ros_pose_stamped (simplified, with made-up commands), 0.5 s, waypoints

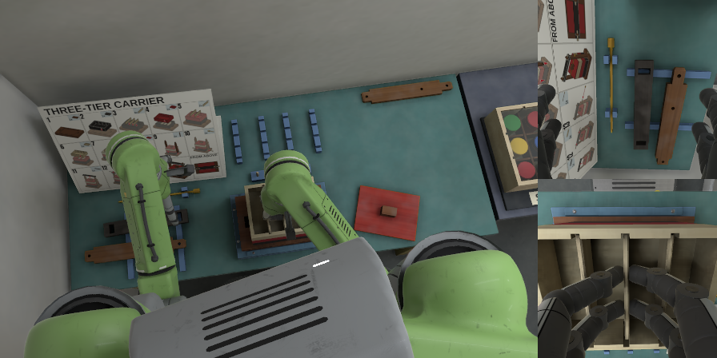R 310 -51 181, 0 2 -100, -1 100 2, 0, tips 18 -8 146, 18 7 147, -18 7 147, -18 -9 146. L 391 210 173, 0 0 -100, -100 0 0, 126, tips 18 74 147, 18 -74 147, -18 -74 147, -18 74 147. Base. Camera 94 4 1235, 26 -3 -96, -15 -99 -1
right_pose: {position: {x: 0.3099, y: -0.0509, z: 0.1812}, orientation: {x: 0.007, y: -1.000, z: -0.010, w: 0.000}}
right_gripper: {position: 0.0000}
right_thumb: {thumb_x: 0.0184, thumb_y: -0.0082, thumb_z: 0.1464}
right_index: {index_x: 0.0184, index_y: 0.0072, index_z: 0.1466}
right_middle: {middle_x: -0.0184, middle_y: 0.0065, middle_z: 0.1466}
right_ring: {ring_x: -0.0184, ring_y: -0.0089, ring_z: 0.1458}
left_pose: {position: {x: 0.3911, y: 0.2098, z: 0.1731}, orientation: {x: -0.708, y: 0.706, z: 0.000, w: 0.001}}
left_gripper: {position: 0.1261}
left_thumb: {thumb_x: 0.0184, thumb_y: 0.0740, thumb_z: 0.1466}
left_index: {index_x: 0.0184, index_y: -0.0740, index_z: 0.1466}
left_middle: {middle_x: -0.0184, middle_y: -0.0740, middle_z: 0.1466}
left_ring: {ring_x: -0.0184, ring_y: 0.0741, ring_z: 0.1466}
base: {forward: 0.0000, left: 0.0000, turn_left: 0.000}

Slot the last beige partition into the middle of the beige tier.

right_pose: {position: {x: 0.3102, y: -0.0512, z: 0.1973}, orientation: {x: 0.007, y: -1.000, z: -0.010, w: 0.000}}
right_gripper: {position: 0.0049}
right_thumb: {thumb_x: 0.0184, thumb_y: -0.0115, thumb_z: 0.1467}
right_index: {index_x: 0.0184, index_y: 0.0102, index_z: 0.1472}
right_middle: {middle_x: -0.0184, middle_y: 0.0099, middle_z: 0.1472}
right_ring: {ring_x: -0.0184, ring_y: -0.0124, ring_z: 0.1464}
left_pose: {position: {x: 0.3911, y: 0.2205, z: 0.1723}, orientation: {x: -0.708, y: 0.706, z: 0.001, w: 0.001}}
left_index: {index_x: 0.0184, index_y: -0.0741, index_z: 0.1465}
left_middle: {middle_x: -0.0184, middle_y: -0.0741, middle_z: 0.1465}
